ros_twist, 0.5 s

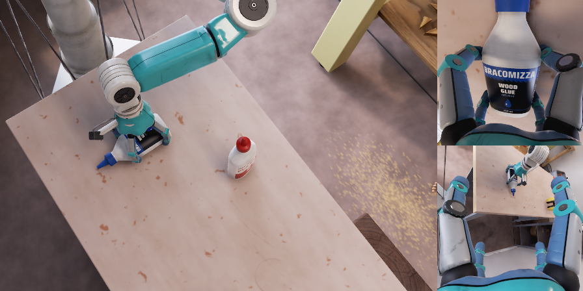R 431 -103 316, -9 82 -56, 98 16 8, 126, tips 0 -73 123, 72 0 123, 0 72 123, -72 0 123. L 422 321 20, 14 13 -98, 1 -99 -13, 88, tips 0 52 124, 48 0 123, 0 -50 123, -50 0 123. Camera 860 553 1209, -35 -5 -93, -16 99 1

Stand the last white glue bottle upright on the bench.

right_twist: {linear: {x: 0.000, y: 0.000, z: 0.000}, angular: {x: 0.00, y: 0.00, z: 0.00}}
right_gripper: {position: 0.126}
right_thumb: {thumb_x: 0.000, thumb_y: 0.000, thumb_z: 0.000}
right_index: {index_x: 0.000, index_y: 0.000, index_z: 0.000}
right_middle: {middle_x: 0.000, middle_y: 0.000, middle_z: 0.000}
right_ring: {ring_x: 0.000, ring_y: 0.000, ring_z: 0.000}
left_twist: {linear: {x: 0.004, y: 0.006, z: 0.022}, angular: {x: -0.19, y: -0.04, z: -0.05}}
left_gripper: {position: 0.073}
left_thumb: {thumb_x: 0.000, thumb_y: 0.000, thumb_z: 0.000}
left_index: {index_x: 0.000, index_y: 0.000, index_z: 0.000}
left_middle: {middle_x: 0.000, middle_y: 0.000, middle_z: 0.000}
left_ring: {ring_x: 0.000, ring_y: 0.000, ring_z: 0.000}
